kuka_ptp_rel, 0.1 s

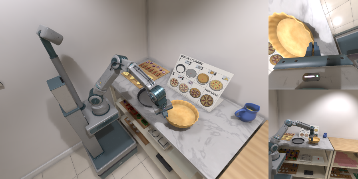R joints 29 37 -59 85 47 70 19, 328 -518 97, 24 -11 -97, -88 40 -26, 5. Torso joints 377. Base. Camera -110 -882 820, 40 64 -65, 80 -60 -10

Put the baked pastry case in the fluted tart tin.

PTP_REL {A1 -2.89, A2 -3.03, A3 -0.12, A4 3.79, A5 -2.10, A6 -1.22, A7 -2.49}
GRIP(0.0)
